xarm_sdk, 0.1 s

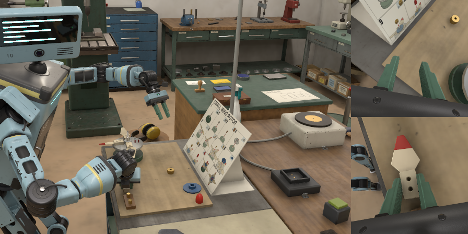R 455 -188 40, -3 56 -83, 100 6 0, 25. L 598 247 166, 41 -48 -77, -76 -64 0, 35. Base. Camera 610 -1607 933, 2 92 -38, 100 -1 3
right.set_servo_cartesian([455.2, -187.9, 39.6, -179.9, -34.4, 93.2])
right.set_gripper_position(194)
left.set_servo_cartesian([597.7, 246.6, 166.4, -180.0, -39.2, -49.9])
left.set_gripper_position(271)
base.move(0.0, 0.0, 0.0)

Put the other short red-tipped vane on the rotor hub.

right.set_servo_cartesian([476.5, -163.5, 58.6, -179.9, -34.4, 88.2])
right.set_gripper_position(0)
left.set_servo_cartesian([597.8, 246.9, 166.4, -180.0, -39.3, -49.9])
